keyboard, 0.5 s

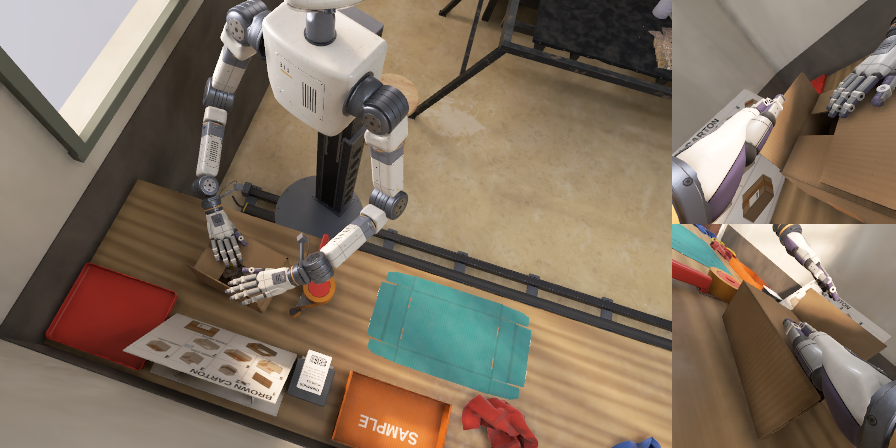R -266 1393 479, 17 90 -40, 35 -43 -83, 29, tips 56 104 74, 27 143 97, 5 153 102, -18 145 98, -40 122 85. L -153 1290 315, -41 91 -10, 88 42 20, 30, tips 55 -104 74, 26 -143 97, 4 -154 102, -18 -144 97, -40 -123 85. Base. Camera 2241, 6 92 38, 100 -6 0

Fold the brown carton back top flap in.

R> a2 r2 w11 x2 L> d13 f31 w24 little 0 1 1
